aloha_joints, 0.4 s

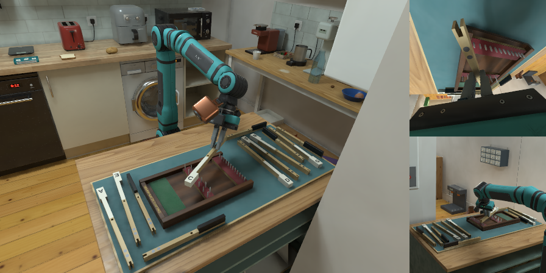R joints -11 -4 104 -29 66 70, 677 24 993, 34 -38 -86, 76 65 1, 12. Camera 1342 -302 1520, -77 33 -55, 36 93 4
[-0.200, -0.076, 1.819, -0.510, 1.152, 1.219, 0.10]

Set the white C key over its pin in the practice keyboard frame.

[-0.132, -0.003, 1.756, -0.557, 1.360, 1.589, 0.00]
